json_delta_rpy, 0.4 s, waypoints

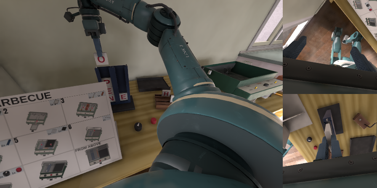R 530 -300 1087, -1 0 -100, 79 -61 -1, 8. L 309 288 1110, 0 1 -100, 0 -100 -1, 110. Base. Head -50 36. Camera 86 -67 1193, 52 -62 -59, -77 -64 0

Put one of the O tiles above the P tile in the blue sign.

{"right": {"position": {"x": 0.0, "y": 0.2, "z": -6.9}, "rotation": {"roll": -0.1, "pitch": -0.1, "yaw": 0.2}, "grip": 0.00}, "left": {"position": {"x": 0.0, "y": 0.2, "z": -0.3}}, "base": {"forward": -0.2, "left": 0.1, "turn_left": 0.0}, "head": {"pan": 0.1, "tilt": -0.1}}
